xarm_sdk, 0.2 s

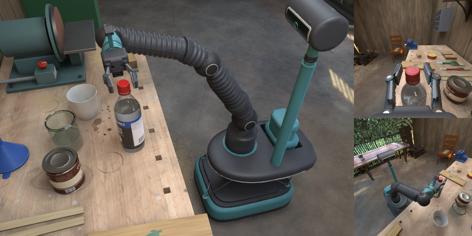R 602 280 1124, -8 99 -7, 100 8 0, 52. Camera 609 935 1609, -16 -70 -69, -97 24 -1
arm.set_servo_cartesian([602.2, 279.7, 1124.5, 177.3, -85.9, 97.4])
arm.set_gripper_position(456)

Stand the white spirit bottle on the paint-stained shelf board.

arm.set_servo_cartesian([601.5, 281.3, 1123.4, 177.1, -85.9, 98.7])
arm.set_gripper_position(102)
